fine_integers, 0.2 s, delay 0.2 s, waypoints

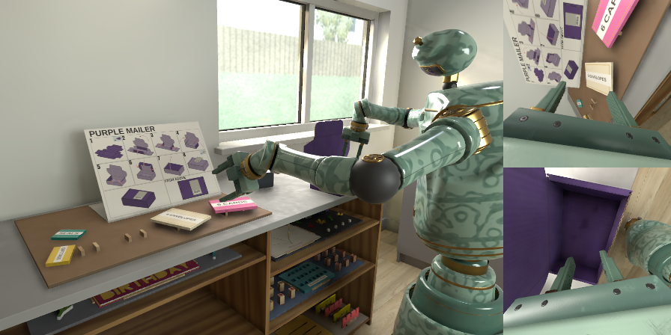R 412 -317 142, 17 0 -99, -99 0 -17, 47. L 690 326 155, 84 -18 -52, -45 32 -84, 76. Base. Camera 221 1167 440, 39 -89 -23, -91 -40 1
41160,-31691,14235,-21326,21374,-1843,4696,68983,32591,15499,-12168,18995,-9000,7648,0,0,0

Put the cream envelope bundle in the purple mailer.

41137,-31714,14219,-21385,21324,-1854,4696,71728,33802,12499,-14919,16038,-9739,7648,-9,-5,-1
